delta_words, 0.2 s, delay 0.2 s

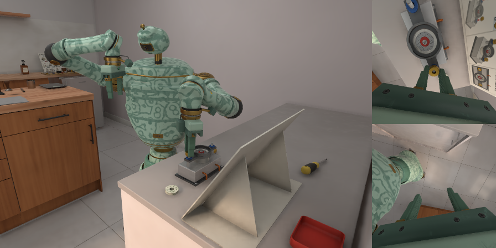R -296 198 957, 0 100 1, -25 1 -97, 65. L 20 337 704, -1 100 0, 30 0 -95, 24. Base. Camera 447, 1 32 95, 100 -2 0

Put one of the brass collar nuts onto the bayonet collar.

R right 0 L down 2 near 1 ccw 2 open 15 B500500500
